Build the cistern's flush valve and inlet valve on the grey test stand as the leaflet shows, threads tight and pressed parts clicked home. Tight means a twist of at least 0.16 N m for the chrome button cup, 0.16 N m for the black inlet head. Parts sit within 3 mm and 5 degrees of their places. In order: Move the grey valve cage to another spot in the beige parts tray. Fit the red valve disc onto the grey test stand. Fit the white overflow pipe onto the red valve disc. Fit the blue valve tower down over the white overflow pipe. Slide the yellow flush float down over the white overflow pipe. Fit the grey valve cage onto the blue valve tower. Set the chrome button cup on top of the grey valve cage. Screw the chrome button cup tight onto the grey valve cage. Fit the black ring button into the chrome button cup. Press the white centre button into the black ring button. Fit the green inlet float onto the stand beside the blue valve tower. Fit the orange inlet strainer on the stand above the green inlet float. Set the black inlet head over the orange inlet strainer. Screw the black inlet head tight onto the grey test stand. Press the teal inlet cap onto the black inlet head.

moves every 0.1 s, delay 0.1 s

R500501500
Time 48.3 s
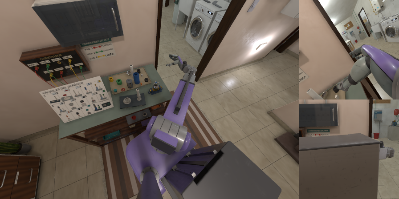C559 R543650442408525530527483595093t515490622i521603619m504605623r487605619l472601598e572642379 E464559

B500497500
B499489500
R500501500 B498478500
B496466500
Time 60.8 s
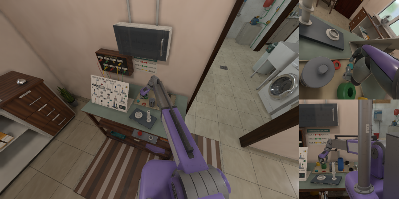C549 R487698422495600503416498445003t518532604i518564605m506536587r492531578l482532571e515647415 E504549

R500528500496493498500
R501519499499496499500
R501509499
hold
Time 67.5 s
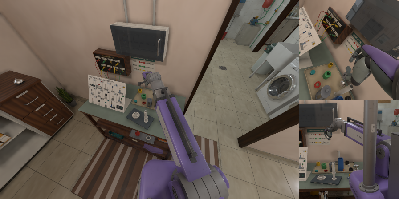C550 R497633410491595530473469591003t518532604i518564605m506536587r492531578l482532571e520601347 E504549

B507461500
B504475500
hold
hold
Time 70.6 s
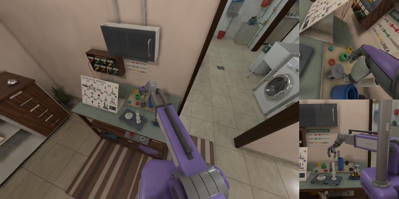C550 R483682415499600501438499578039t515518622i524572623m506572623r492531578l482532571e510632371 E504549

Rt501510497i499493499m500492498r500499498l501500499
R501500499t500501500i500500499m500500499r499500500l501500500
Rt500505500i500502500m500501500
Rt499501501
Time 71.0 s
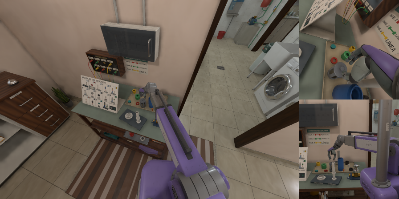C550 R482684415500600500437500578030t516523622i523568622m506568622r491531578l482532570e510633371 E504549

hold
Rr500500499
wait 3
R501511499
R501522499
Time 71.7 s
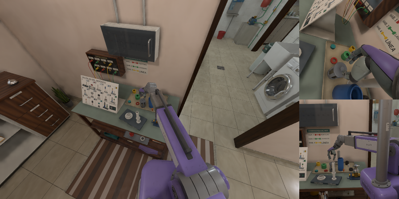C550 R483684415500600500437500578031t515525622i524571623m506570623r491531578l482532570e510634371 E504549

R500526500
R500521500501501500500
R501512499
hold
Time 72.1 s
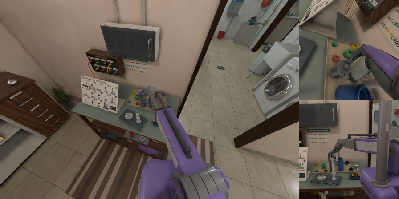C550 R482693415500600500438500578031t515525622i524571623m506570623r491531578l482532570e510641371 E504549

hold
hold
R501505500500500500500t500502501i500496500m500496500
Rt500503501i500494500m500495500
Rt500504500i500494500
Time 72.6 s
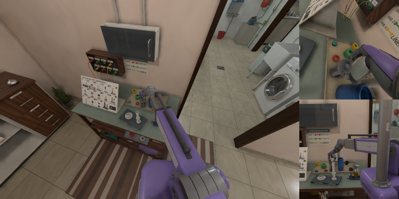C550 R482693415500600500438500578028t515526622i524569623m506569623r491531578l482532570e510641372 E504549

Rt500505500i500494500m500495500
Ri500494499m500495500
Ri500494499m500495500
Rt500505500m500495500
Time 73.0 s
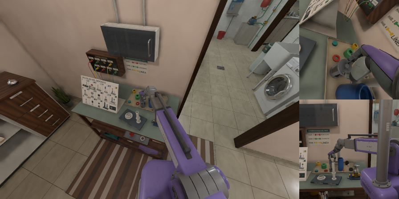C550 R482693415500600500438500578020t515527622i524561623m506563623r491531578l482532570e510640372 E504549

Rt500506500i500502501m500495500
Rm500495500
R500506500t500507500m500499500
Rt500508499
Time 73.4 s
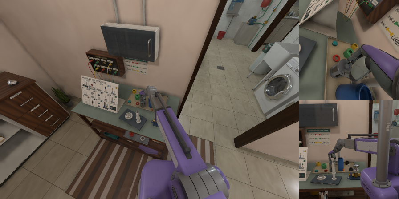C550 R482692415500600500438500578018t515528623i524562623m507559624r491531578l482532570e510640372 E504549

Rt500509499
Rt501510499
hold
hold
Rt500511498
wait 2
Rt501511498
Rt501510498
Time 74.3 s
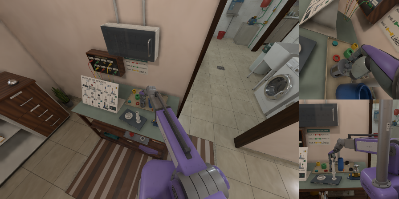C549 R482688415501600500440501580014t514533623i524563623m507561624r491531578l482532570e509636372 E504549

Rt501509499
hold
Rt501508499
Ri500499500m500497499
Rt501508497i500496500m500494498
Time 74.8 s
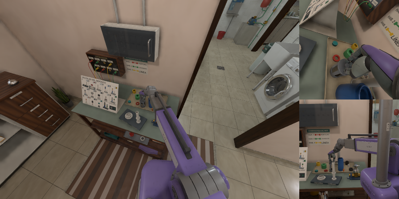C549 R482688415500600500440500580010t514536623i524562623m507560624r491531578l482532570e509636372 E504549

Rt502512495i499494499m499492497r501499496l501499497
Rt502515494i499493499m499490496l502499496
Rm499491496r500499496
Ri499495499r500499496l502500496
Rr500499496l501499496
hold
Rm500493497r500499496l501499496
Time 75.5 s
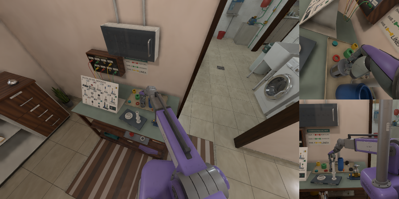C550 R482692415500600500438500578008t514537623i524561622m506559623r492530572l483530563e510640372 E504549

hold
R501504501r500499496l501500497
R501496501r500499496
R501486503502501501500
R502475509507503502500r500500496l500501499
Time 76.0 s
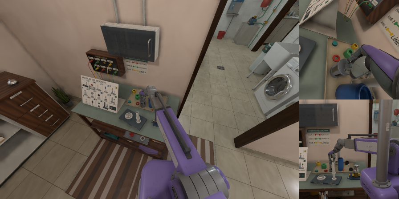C550 R482691415500600500438500578008t515537623i524561623m506559623r492528568l484530559e510638372 E504549

R504470515511505504500
R505471521514507505500
R506476526514509506500
R507483535509511505500t501514495r500500497l500501500
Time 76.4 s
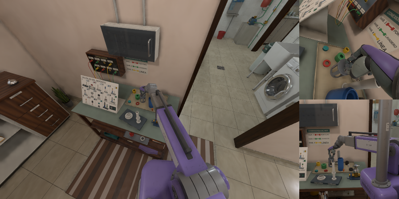C550 R483680423495599515445485582008t515537623i524561623m506559623r492528565l483531557e512633370 E504549

R508491541502512503500
R508505539494511499500
R506519529488509497500
R504529518486507497500
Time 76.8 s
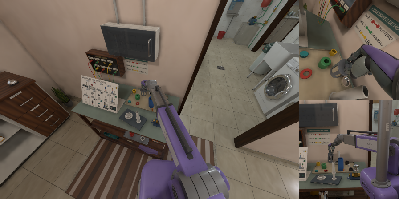C550 R486678438496599515458485590008t514537623i524561622m506559623r492528564l483531556e509633385 E504549

R503532510488506497500
R502528504493504498500
R501521500497501499500
R501512498
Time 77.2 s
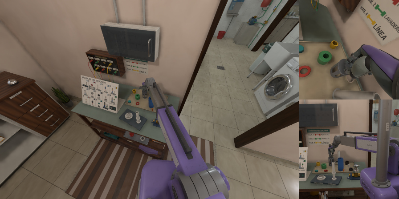C550 R487690442500600501464499593008t514537623i524561622m506559623r492528564l483532556e507640392 E504549

R501504499
hold
hold
R501501499
R501503499500501500500
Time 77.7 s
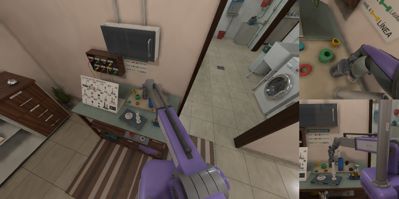C550 R487692442500600500464500593008t514537623i524561622m506559623r492528564l483532556e507641393 E504549

R501500499500500500500
hold
hold
hold
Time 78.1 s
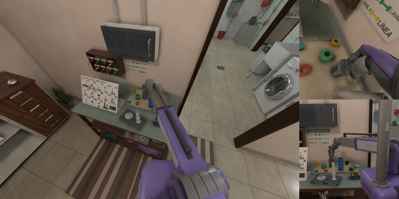C550 R487692442500600500464500593008t514537623i524561622m506559623r492528564l483532556e507641393 E504549

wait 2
Rt501512495m500494497
Rt500506498i500498500m500497499r500500499
Rt500499500i500501500m500501500r500500501
Rr499500500
Rt500499500i500501500m500501500r500500499
Ri500501500r500500499
Rt500498500i500502501m500502500r500500501
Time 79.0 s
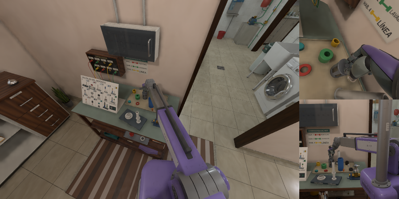C550 R487692442500600500464500593011t514535623i524562623m506561624r492528564l483532557e507640393 E504549

Rt500493499i500506500m500506499r500500503l500500502
Rt501489499i500509500m500510499r500500505l500499506
Rt501492500i500506500m500506500r499502508l500500509
Rt501497500i500502499m500502500r499502507l500500505
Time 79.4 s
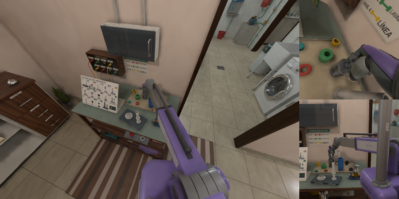C550 R487692442500600500464500593026t515528622i524569624m506568623r492528568l483531561e507641393 E504549

Ri500498499m500499500r499501505l500500505
Rr500501503l500500505
Rr500501503
Rr500501502
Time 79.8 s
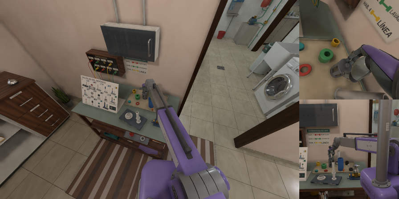C550 R487692442500600500464500593027t515526622i524568623m506569623r492530576l482531567e507641393 E504549

Rl500501502
Rr500500501
hold
R501498499l500501501
R501491499l500501501
R501484499
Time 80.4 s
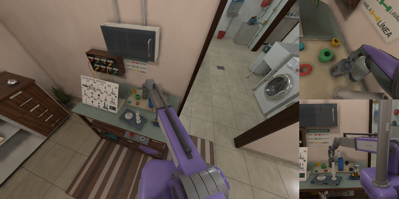C550 R487692442500600500464500593027t515527622i524568623m506569623r492531578l482532570e507639393 E504549

R500480499
R500482499
R501490499
hold
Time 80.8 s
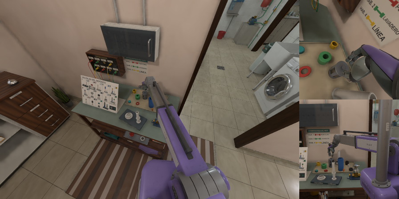C550 R487684442500600500464500593027t515527622i524568623m506569623r492531578l482532570e507634392 E504549

hold
hold
Rt500499501i500503501m500498499
Rt499490502i498513501m499492496
Rt499476502i495525499m499478483
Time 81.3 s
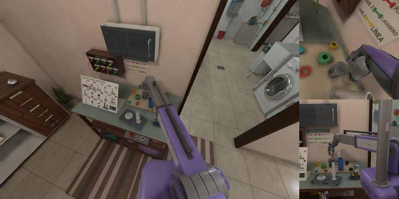C550 R487684442500600500464500593030t515524623i524573624m506566622r492531578l482532570e507634392 E504549

Rt500469500i496529496m500474474
Rt501474498i495522495m499479472
Rm500491484
Ri496504498m501495490
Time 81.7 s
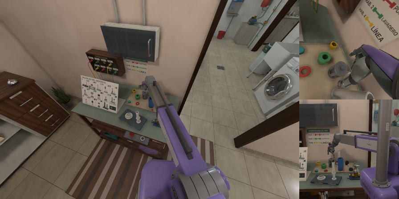C550 R487684442500600500464500593063t515492623i518602619m505538592r492531578l482532570e507634393 E504549

Rm501498495
hold
R496503493502499500500t500504500i500497501
R489508484505497501500t500507500i500494502
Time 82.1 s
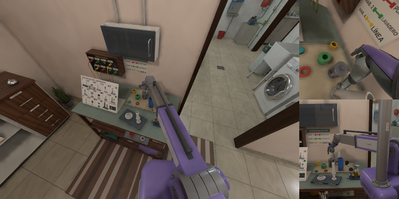C550 R486685441500600501464499593063t515491622i515602619m506537587r492531578l482532570e507634392 E504549

R484513476509494503500t500510500i500491503
R483515474513492504500t500510499i500490502
R483519472513489504500t500510495i500490496
R483522472511486502500t500511489i500492493
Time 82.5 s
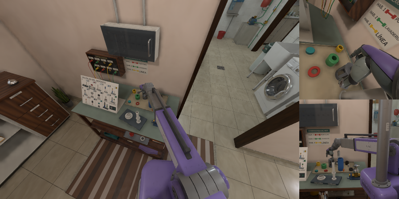C550 R479691432495599516454483587044t515504621i515590621m506537587r492531578l482532570e506643377 E504549

R483526473504485500500t500510487i500492489
R484528476496485497500t501509489i501491487
R487529482490486496500t501509493i501490491
R490529487488489495500t501510495i501490495
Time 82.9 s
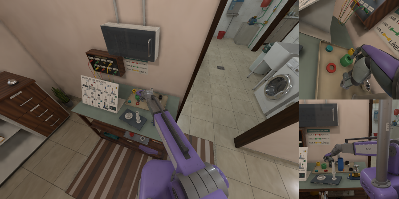C550 R472702422495599514436486576025t516517607i516578607m506537587r492531578l482532570e504652373 E504549

R494528491489492496500t501510497i501490499
R497525494493495498500t501511498i501490499
R499516497496498499500t501504500i501495500
R500507499t500501500i501495499
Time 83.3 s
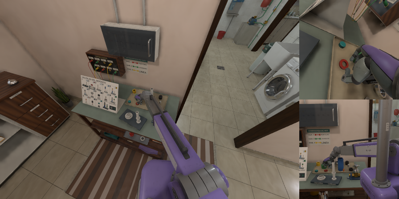C550 R471712419498600502430497572008t518529604i518567605m506536587r492531578l482532570e502657377 E504549

hold
Rt500501500
Rt500503500i500499500
Rt500500499i500499500
Rt500499500i499500500
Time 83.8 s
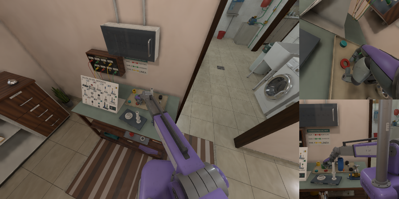C550 R470712419499600502430498572006t517529604i518564605m506536587r492531578l482532570e502657378 E504549

Rt500501500
Rt500503499i500498499m500500499r500500498l501500500
Rt500505498i501495498m500498496r500499496l501499497
Rt500501500i500500501m499500500r500500499l500500501
Ri500502501m500500501r500500501
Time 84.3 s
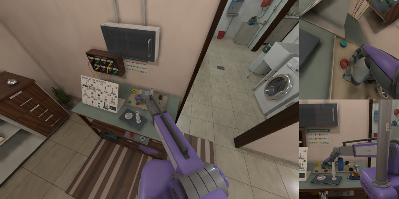C550 R470712419499600502430498572001t518533603i519561604m506535585r492531576l482532569e502657378 E504549

Rm500501502l500501502
hold
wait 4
R501508499
R501516499500499501500
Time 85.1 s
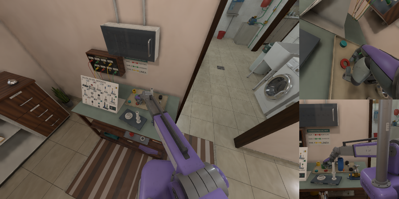C550 R470712419499600502430498572004t518531604i518564605m506536587r492531578l482532570e502658378 E504549

R501518499
R502514500
R502508499
R501503499
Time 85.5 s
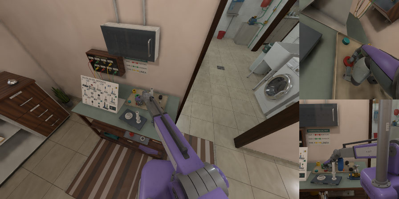C550 R471718419498600502430497571004t518531604i518564605m506536587r492531578l482532570e502663378 E504549

hold
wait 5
R500500500
hold
hold
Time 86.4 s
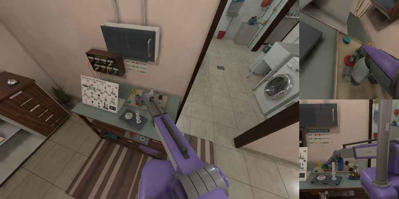C550 R470719419498600502430497571004t518531604i518564605m506536587r492531578l482532570e502663378 E504549

R501500499
hold
R501501499
R501503499
R501506499
R501500499
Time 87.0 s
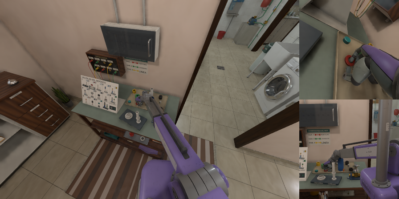C550 R471719419498600502430497571003t517532603i519564604m506536587r492531578l482532570e502664378 E504549

hold
Ri499500501
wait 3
Rt500501500i500499499
Rt500504500i501496499
Rt500505500i501495499
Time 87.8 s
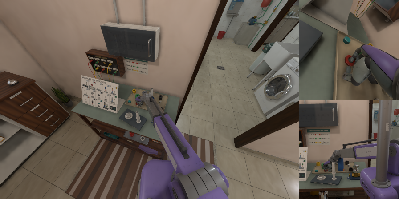C550 R471719419498600502430497571003t518532604i518563605m506536587r492531578l482532570e502664378 E504549

hold
Ri500496499
Rt500502500i500496499
R501501500t500499500i500499500
